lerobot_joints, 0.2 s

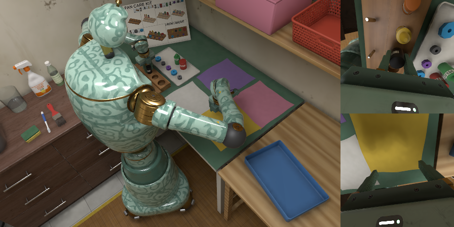R joints 66 54 -84 115 -143 98 -148, 390 -242 122, 0 0 -100, 0 -100 0, 110. L joints 55 72 -85 113 -138 76 -65, 344 361 60, 1 0 -100, 100 -1 1, 33. Torso joints 381. Base. Camera -168 -846 1237, 27 56 -79, 80 -59 -14
{"right_j1.pos": 66.0, "right_j2.pos": 54.4, "right_j3.pos": -83.9, "right_j4.pos": 115.4, "right_j5.pos": -142.6, "right_j6.pos": 97.7, "right_j7.pos": -148.0, "right_grip.pos": 100, "left_j1.pos": 54.8, "left_j2.pos": 72.0, "left_j3.pos": -85.2, "left_j4.pos": 113.3, "left_j5.pos": -137.8, "left_j6.pos": 75.8, "left_j7.pos": -64.8, "left_grip.pos": 30, "t1.pos": 381.2, "forward.pos": 0.0, "left.pos": 0.0, "turn_left.pos": 0.0}

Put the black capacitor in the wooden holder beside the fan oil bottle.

{"right_j1.pos": 66.0, "right_j2.pos": 54.4, "right_j3.pos": -83.9, "right_j4.pos": 115.4, "right_j5.pos": -142.6, "right_j6.pos": 97.7, "right_j7.pos": -148.0, "right_grip.pos": 100, "left_j1.pos": 54.1, "left_j2.pos": 71.4, "left_j3.pos": -85.4, "left_j4.pos": 112.6, "left_j5.pos": -138.2, "left_j6.pos": 75.0, "left_j7.pos": -64.4, "left_grip.pos": 28, "t1.pos": 381.2, "forward.pos": 0.2, "left.pos": 0.1, "turn_left.pos": 0.0}
